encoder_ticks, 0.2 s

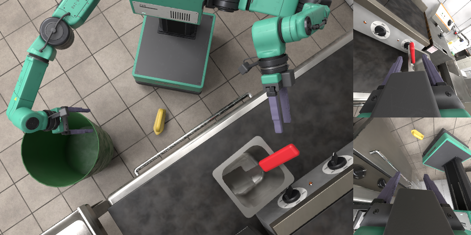R joints 87 34 -102 24 -48 100 -120, 536 -218 724, -20 54 -82, -94 -35 0, 65. L joints 145 82 -95 110 -117 90 -91, 471 382 1056, 81 41 -42, 58 -48 66, 55. Torso joints 513. Camera 610 134 1817, -13 -3 -99, -19 98 0
3037,2430,885,2321,1503,3186,681,65,3698,2981,970,3298,722,3076,1009,55,513

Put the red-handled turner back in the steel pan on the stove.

done
